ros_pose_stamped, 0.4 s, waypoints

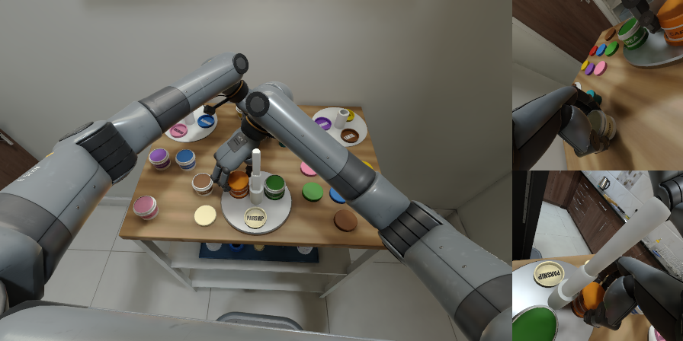R 458 88 62, 1 3 -100, -60 80 2, 47, tips 16 12 123, 26 77 124, 6 74 124, -14 43 57. L 668 45 30, 23 -7 -97, 27 96 0, 40, tips 16 -19 123, 26 -75 125, 6 -75 124, -13 -40 64. Base. Head 5 55. Camera 119 5 591, 57 6 -82, 9 -100 0
right_pose: {position: {x: 0.4578, y: 0.0878, z: 0.0624}, orientation: {x: -0.318, y: 0.948, z: 0.013, w: 0.008}}
right_gripper: {position: 0.0466}
right_thumb: {thumb_x: 0.0165, thumb_y: 0.0122, thumb_z: 0.1233}
right_index: {index_x: 0.0263, index_y: 0.0767, index_z: 0.1242}
right_middle: {middle_x: 0.0056, middle_y: 0.0738, middle_z: 0.1237}
right_ring: {ring_x: -0.0135, ring_y: 0.0426, ring_z: 0.0566}
left_pose: {position: {x: 0.6675, y: 0.0452, z: 0.0304}, orientation: {x: 0.133, y: 0.984, z: -0.018, w: 0.117}}
left_gripper: {position: 0.0398}
left_thumb: {thumb_x: 0.0161, thumb_y: -0.0188, thumb_z: 0.1232}
left_index: {index_x: 0.0261, index_y: -0.0754, index_z: 0.1246}
left_middle: {middle_x: 0.0056, middle_y: -0.0749, middle_z: 0.1244}
left_ring: {ring_x: -0.0131, ring_y: -0.0400, ring_z: 0.0637}
base: {forward: 0.0000, left: 0.0000, turn_left: 0.000}
head: {pan: 0.095, tilt: 0.960}

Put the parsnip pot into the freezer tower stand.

right_pose: {position: {x: 0.4587, y: 0.0874, z: 0.0483}, orientation: {x: -0.316, y: 0.949, z: 0.008, w: 0.007}}
right_gripper: {position: 0.0316}
right_thumb: {thumb_x: 0.0205, thumb_y: 0.0521, thumb_z: 0.1133}
right_index: {index_x: 0.0243, index_y: 0.0554, index_z: 0.1196}
right_middle: {middle_x: 0.0056, middle_y: 0.0568, middle_z: 0.1187}
right_ring: {ring_x: -0.0133, ring_y: 0.0418, ring_z: 0.0573}
left_pose: {position: {x: 0.6713, y: 0.0476, z: 0.0284}, orientation: {x: 0.131, y: 0.985, z: -0.023, w: 0.110}}
left_gripper: {position: 0.0252}
left_thumb: {thumb_x: 0.0204, thumb_y: -0.0572, thumb_z: 0.1103}
left_index: {index_x: 0.0242, index_y: -0.0526, index_z: 0.1187}
left_middle: {middle_x: 0.0056, middle_y: -0.0540, middle_z: 0.1175}
left_ring: {ring_x: -0.0132, ring_y: -0.0404, ring_z: 0.0592}
base: {forward: 0.0000, left: 0.0000, turn_left: 0.001}
head: {pan: 0.092, tilt: 0.959}
